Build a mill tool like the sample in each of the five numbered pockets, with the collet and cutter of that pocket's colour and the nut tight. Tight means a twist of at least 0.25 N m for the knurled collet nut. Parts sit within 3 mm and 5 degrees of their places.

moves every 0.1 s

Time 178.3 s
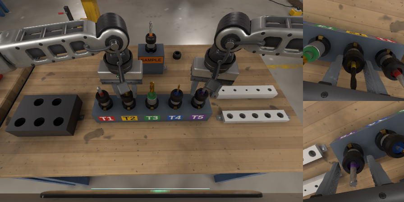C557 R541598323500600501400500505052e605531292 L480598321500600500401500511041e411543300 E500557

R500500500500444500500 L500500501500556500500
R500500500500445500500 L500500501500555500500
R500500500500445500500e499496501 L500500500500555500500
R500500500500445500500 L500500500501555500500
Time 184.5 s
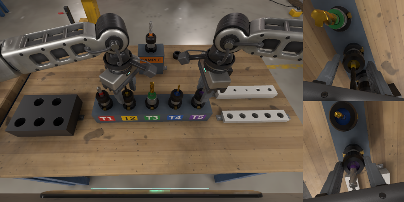C557 R541598323501600500503500600041e605534291 L480598322501600500453500411052e411548299 E500557

L500500500500488500500
L500500500
R500500500500500500511 L500500500500500500460
L500500500500500500460
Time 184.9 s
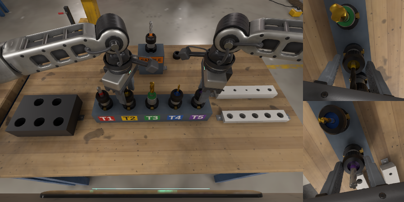C557 R541598323501600500515500599041e605534291 L480598321500600500463500407041e411549298 E500557

L500500501500500500490
L500500501500500500490
R500500500500498500500 L500500501500503500490
R500500500500479500500 L500500500500520500500e499493502
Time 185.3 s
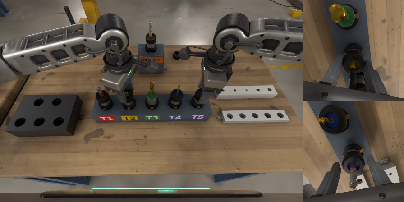C557 R541598323501600500514500599052e605534291 L480598321501600500462500408041e411549299 E500557

R500500500500457500500 L500500500500541500500
R500500501500447500500e500494501 L500500500500551500500
R500500501500445500500 L500500501500553500500
R500500500500445500500 L500500501500553500500
